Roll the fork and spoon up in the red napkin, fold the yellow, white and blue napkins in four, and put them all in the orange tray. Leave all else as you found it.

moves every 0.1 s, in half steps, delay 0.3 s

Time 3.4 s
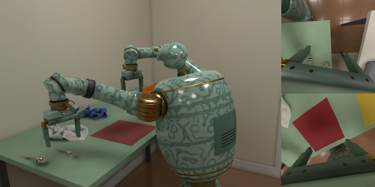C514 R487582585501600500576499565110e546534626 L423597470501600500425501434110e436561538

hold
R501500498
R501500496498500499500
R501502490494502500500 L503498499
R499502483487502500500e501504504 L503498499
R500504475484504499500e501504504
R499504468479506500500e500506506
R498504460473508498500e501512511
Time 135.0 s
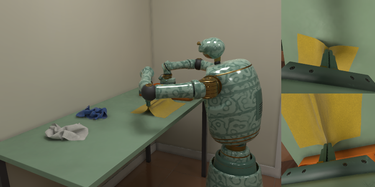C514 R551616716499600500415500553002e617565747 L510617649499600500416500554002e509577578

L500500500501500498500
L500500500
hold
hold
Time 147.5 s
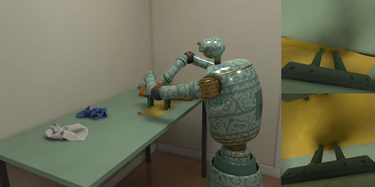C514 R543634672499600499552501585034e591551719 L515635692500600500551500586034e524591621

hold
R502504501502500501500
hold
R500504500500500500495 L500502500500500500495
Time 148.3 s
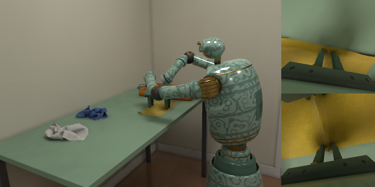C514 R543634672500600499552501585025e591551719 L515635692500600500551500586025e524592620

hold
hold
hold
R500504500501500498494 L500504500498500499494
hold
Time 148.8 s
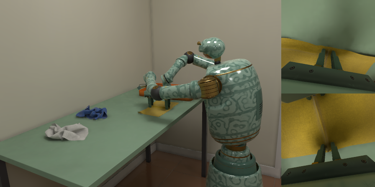C514 R543634672499600500552501585020e591551719 L515635691500600501551500586020e524592620

hold
hold
R502504501500500500496 L501504498500498500496
hold
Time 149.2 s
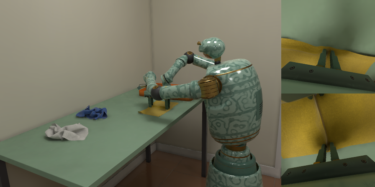C514 R543634672500600500552500585014e591551719 L515635692500600500551500586014e524592621

hold
hold
R500504500500500500497 L500504500500500500497
hold
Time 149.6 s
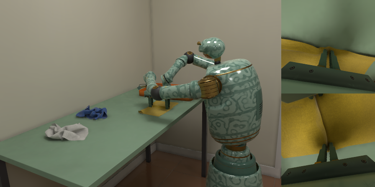C514 R543634672500600499552501585010e591551719 L515635692500600500550500587010e524592620

R500504500500500500504
hold
R500504500502500501495 L500504500500500500495
hold
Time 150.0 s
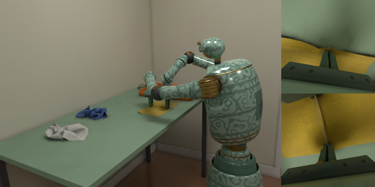C514 R543634672500600499552501585006e591551719 L515635692500600500550500587005e524592620

R502504501
hold
hold
hold
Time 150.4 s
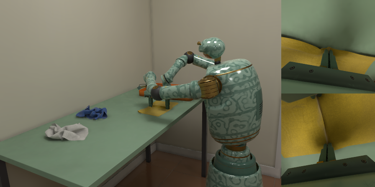C514 R543634672499600500552500585002e591551719 L515635692500600501550500587003e524592620

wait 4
R502498501501500498510
R503494499500500500518
R501494498503500505500
R501494498504502508512 L501504498
R503496499506502508500
R503498499507502511500
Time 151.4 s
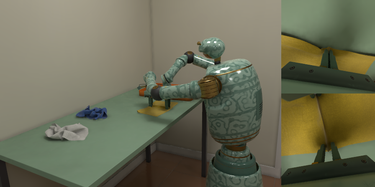C514 R544633672497600501552500585032e591550719 L515635692500600500550500586003e524592620

R504498495508502513500
R506498494508502513500
R509500492508500513500
R508500494508500513500
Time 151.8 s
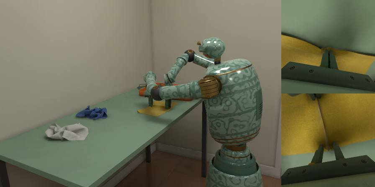C514 R544633671491599506554500584032e592546717 L515635692500600501550499586003e524592620

R506502495505500510500
hold
R500504500
R500506500
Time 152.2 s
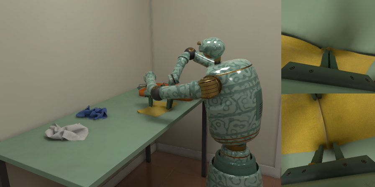C514 R546633670482598511554500584032e592543714 L515635692500600501550499587003e524592620

hold
hold
hold
R500502500
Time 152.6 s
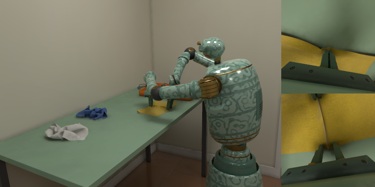C514 R546634670482598511554500584032e592543714 L515635692500600501550499587003e524592620

R498504499501500498495
hold
R499504502
hold
R500504500500500500500
R500504500500500500497
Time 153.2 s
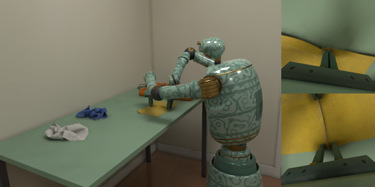C514 R545634670482598511554500584027e591543714 L515635692500600501550499587003e524592620

R500504500500500500497
R499504502500500500495
hold
hold
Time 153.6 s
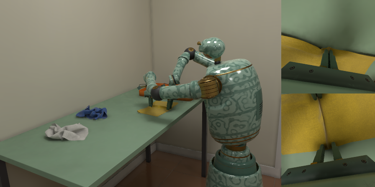C514 R545634670482598511554501584019e592543714 L515635692500600501550499587003e524592620

R501504503503500499496
hold
R500504500500500500500
R500506500500500500496
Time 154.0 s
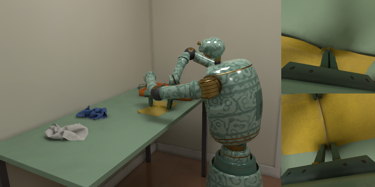C514 R545634670482598511554500584016e592543714 L515635692500600501550499587003e524592620

hold
R501506503501500498497
hold
R501506503500500500497
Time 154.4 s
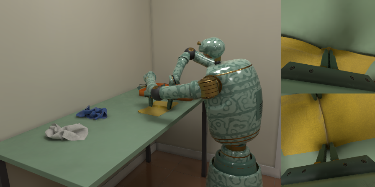C514 R545634670482598511554500584012e591543714 L515635691500600501550499587003e524592620

hold
hold
hold
hold
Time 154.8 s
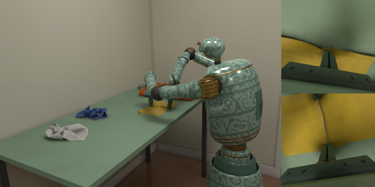C514 R545634670482598511554501584003e592543715 L515635691500600501550499587003e524592620

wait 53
R500496500 L500496500
R500488500 L500486500
R500480500 L500480500
R502476501 L503476499
R502476501 L503478499
R500478500 L500480500
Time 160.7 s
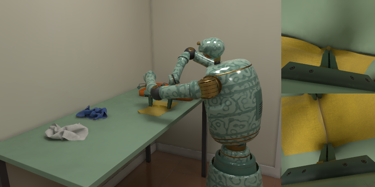C514 R545631670482598511554500584002e592542714 L515632692500600500550500586003e523590620

R501486498 L500488500
hold
hold
hold
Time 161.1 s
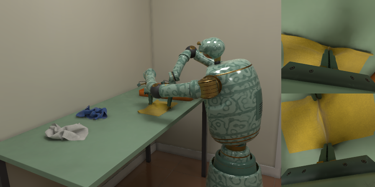C514 R545628670482598511554500584002e594540715 L515629692500600500550500587002e523588620

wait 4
R503488499501500498500 L503486499
R505474497499500497500 L504474499
R505466497497500497500 L505466497
R505466497 L506468495
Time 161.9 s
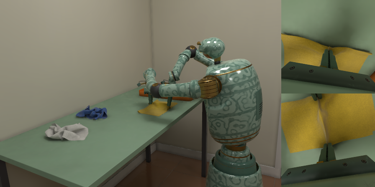C514 R545627670483598511554500584002e594539715 L515628692500600500550500586002e523587620

R505468497499500497500 L503466497
R505468497499500496500 L503466497498500499500
R505468497497500495500 L505466497
R505466497 L505468497
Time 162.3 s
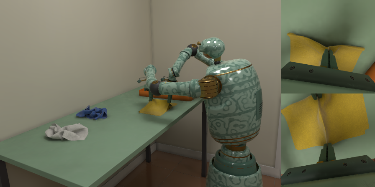C514 R546620670484598509554500584002e597536715 L516621691500600500550500586002e522583620

R505466497499500497500 L505468497
R505470497499500497500 L506470495
R503482497499500497500 L505478497
hold
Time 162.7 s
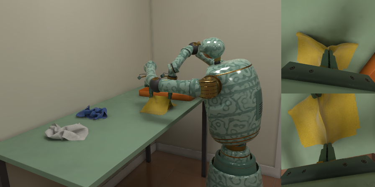C514 R547612669487599508553500585002e599533715 L517613691500600500550500586002e522578621

R500498500
hold
hold
hold
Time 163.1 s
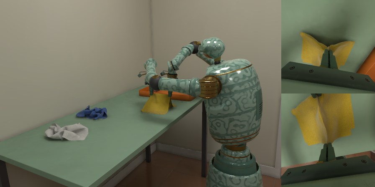C514 R547611669488599508553500585002e600532715 L517612690500600500550500586002e522576621

R500510500 L500510500
R500520500 L498520499
R500526500 L498526499
R500524500 L500524500
R501522498 L499522502
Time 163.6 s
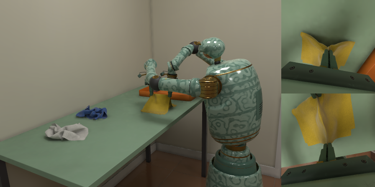C514 R547613669488599507553500585002e599533715 L517614690500600500550500586002e522577621

R500522500 L499522502
R500524500 L500524500
R500524500 L498524499
R500522500 L498524499
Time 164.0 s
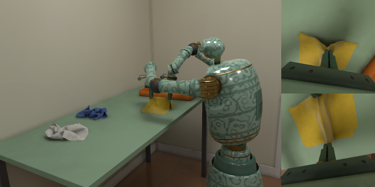C514 R547618669488599508553500584002e597536716 L517619691500600500550500586002e522581621

R500522500 L498524499
R500524500 L499524502
R500522500 L499522502
R500512500 L500512500
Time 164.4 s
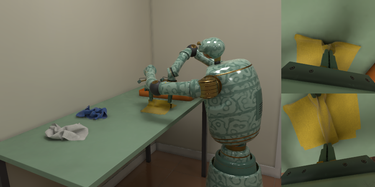C514 R547623669488599508553500585002e595539716 L516624691500600500550500586002e523585620

hold
L503500499
hold
hold
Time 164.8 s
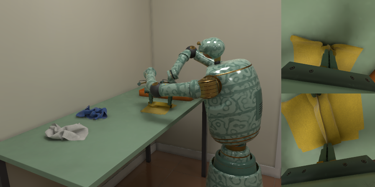C514 R546626669488599508553500585002e594540716 L516627691500600500550500586002e523587620

hold
R502498501500500500506 L500498500500500500510
L500498500500500500507
hold
R501498498
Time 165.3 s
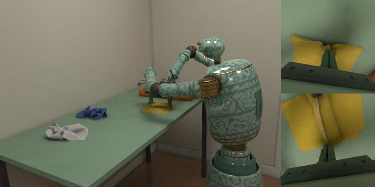C514 R547626670488599507553500585007e594540716 L516628691500600500550500586012e523587620

L503498499500500500497
hold
L501498498500500500507
hold
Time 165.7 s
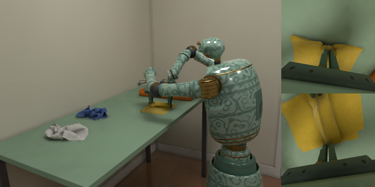C514 R546626669488599507553500585007e594540716 L516627691500600500550500586002e523587620

R500498500500500500507 L500498500502500501506
L500496500
R502492501500500500505 L500492500500500500503
R503478499499496497500 L501478498500494500500
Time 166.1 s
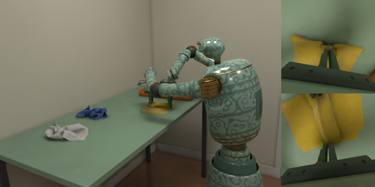C514 R546626669488599507553500585012e594540716 L516627691500600500550500586014e523587620

R504464501496490492503 L501466496500488500503
R503458503495488490500 L499458496499486502500
R505460506496486492500 L497460495500484500500
R505472512498476493500 L495470490500476500500
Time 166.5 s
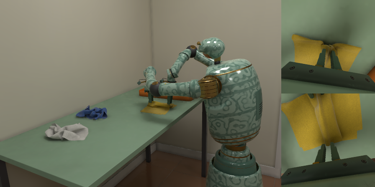C514 R547622670490599506551500586020e596539717 L516623691500600500547500588020e522584620

R502488520500466494500 L490486484500466500500
R501496532499462496500 L486496479500462500500
R499498542499460496503 L481496475500460500503
R500496552499458496500 L479494468498460499500
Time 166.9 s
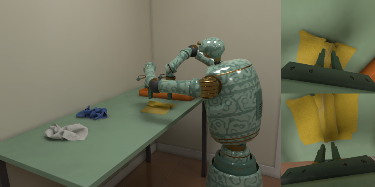C514 R547616672495600503535499594020e598540721 L514618689500600500530500595020e521579618

R500498554499460496500 L477496466498460499500
R497498558499460496500 L475498465500460500500
R492498558499458496500 L475496467500460500500
R490498553501460496500 L478496470500460500500
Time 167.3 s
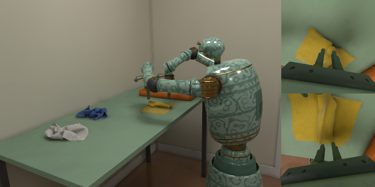C514 R547616682497600500506500600023e602546729 L510617683500600500502500600023e517576612

R488500551501460496500 L482498471500460500500
R484500543501460498500 L485500474500462500500e490500478
R481502540501460498500 L486502479500462500500
R477506541500460500500 L487504481500462500500
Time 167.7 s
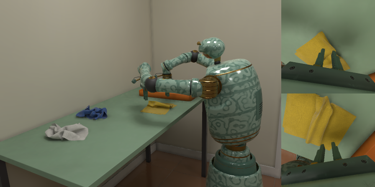C514 R545615694499600500476500597023e604552735 L505617676500600500472500596023e514574605

R475508540500460500500 L489506482498462499500
R473512540500460500500 L489508482498462499500
R471514539502460501500 L488510484500464500500
R467516540502460501500 L490514484500462500500
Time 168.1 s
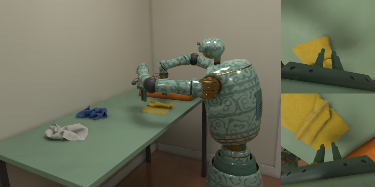C514 R540617703500600499449501586023e604558737 L502618672500600500447500585023e513574601

R465516537500460500500 L492516485500462500500
R463518537500460500500 L493516487500462500500
R464518535500464500500 L493514489500466500500
R476512522502476501500 L496508492500478500500
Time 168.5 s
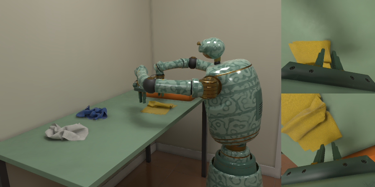C514 R532620712500600499424501565023e601565736 L499621669500600500423500564023e512574598

hold
hold
hold
R495512496500498500503 L501514498500500500503
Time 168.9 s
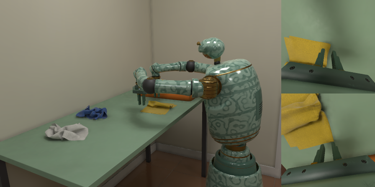C514 R527623716500600500415500553023e598569734 L498623668500600500415500553023e511574596

R490526493500494500500 L502528494
R490534493500492500500 L502536494500498500500
R493534496499494502500 L501532496
R499532497 L503532499
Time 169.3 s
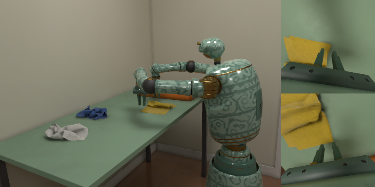C514 R526626715500600500414500551026e596571733 L499627667500600500415500553026e511576596

R501530498 L503530499
R501520498 L503522499
R501512498 L501512498
R502506501
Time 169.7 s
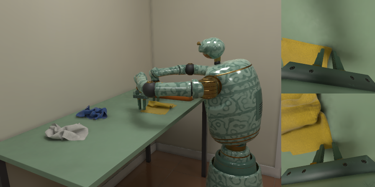C514 R525632715499600500413500549026e596576733 L499633667500600500415500552026e511580595

L500502500
R500504500
hold
hold
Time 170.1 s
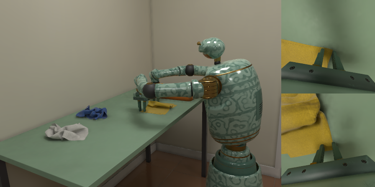C514 R525634715499600500413500549026e596577733 L499635667500600500415500552026e511581595

R502504501500500500495 L500502500500498500495
hold
hold
R500504500
R500504500500500500496 L500502500499500502495
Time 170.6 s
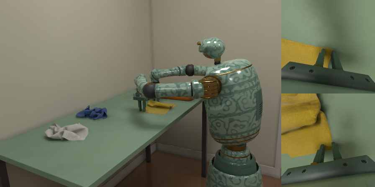C514 R525634715499600500413500549021e596577733 L499635667500600500414500552021e511581595

hold
L500504500
hold
R500504500500500500495 L500504500500500500496
